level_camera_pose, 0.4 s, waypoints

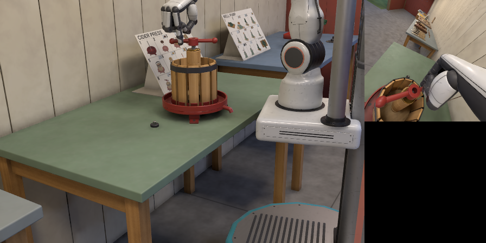R -16 260 1594, -6 99 -12, -74 -13 -66, 0, tips 30 63 114, 25 67 177, 9 62 106, -14 57 94, -32 55 85. Base. Camera 1302, -1 34 94, 100 3 0
R496565649494599488426487434000t500500500i500500500m500500500r500500500l500500500 B500500500

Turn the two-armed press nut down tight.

R506565664493599488426487434000i499501500
